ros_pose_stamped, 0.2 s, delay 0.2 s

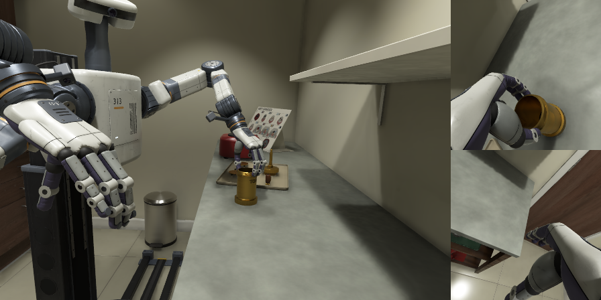R 342 -469 1001, 0 0 -100, 100 0 0, 96, tips 15 -12 123, 21 106 124, 4 106 125, -13 107 122, -28 104 102. L 482 126 909, 0 0 -100, -84 54 0, 56, tips 14 -11 124, 24 -82 125, 6 -83 125, -10 -42 57, -22 -41 51. Base. Camera 582 -774 1147, -19 96 -19, 98 20 3
right_pose: {position: {x: 0.3422, y: -0.4687, z: 1.0007}, orientation: {x: 0.707, y: 0.707, z: 0.000, w: 0.000}}
right_gripper: {position: 0.0960}
right_thumb: {thumb_x: 0.0149, thumb_y: -0.0120, thumb_z: 0.1231}
right_index: {index_x: 0.0211, index_y: 0.1057, index_z: 0.1242}
right_middle: {middle_x: 0.0039, middle_y: 0.1063, middle_z: 0.1253}
right_ring: {ring_x: -0.0126, ring_y: 0.1067, ring_z: 0.1216}
right_little: {little_x: -0.0281, little_y: 0.1044, little_z: 0.1022}
left_pose: {position: {x: 0.4821, y: 0.1256, z: 0.9089}, orientation: {x: -0.479, y: 0.878, z: 0.001, w: 0.002}}
left_gripper: {position: 0.0562}
left_thumb: {thumb_x: 0.0140, thumb_y: -0.0113, thumb_z: 0.1241}
left_index: {index_x: 0.0239, index_y: -0.0822, index_z: 0.1253}
left_middle: {middle_x: 0.0055, middle_y: -0.0828, middle_z: 0.1251}
left_ring: {ring_x: -0.0097, ring_y: -0.0416, ring_z: 0.0568}
left_little: {little_x: -0.0218, little_y: -0.0412, little_z: 0.0512}
base: {forward: 0.0000, left: 0.0000, turn_left: 0.000}

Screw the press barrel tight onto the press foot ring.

right_pose: {position: {x: 0.3429, y: -0.4693, z: 1.0001}, orientation: {x: 0.707, y: 0.707, z: 0.000, w: 0.000}}
left_pose: {position: {x: 0.4821, y: 0.1252, z: 0.9040}, orientation: {x: -0.253, y: 0.968, z: 0.001, w: 0.000}}
left_gripper: {position: 0.0415}
left_thumb: {thumb_x: 0.0175, thumb_y: -0.0403, thumb_z: 0.1189}
left_index: {index_x: 0.0228, index_y: -0.0660, index_z: 0.1234}
left_middle: {middle_x: 0.0054, middle_y: -0.0676, middle_z: 0.1221}
left_ring: {ring_x: -0.0107, ring_y: -0.0424, ring_z: 0.0559}
left_little: {little_x: -0.0217, little_y: -0.0420, little_z: 0.0503}
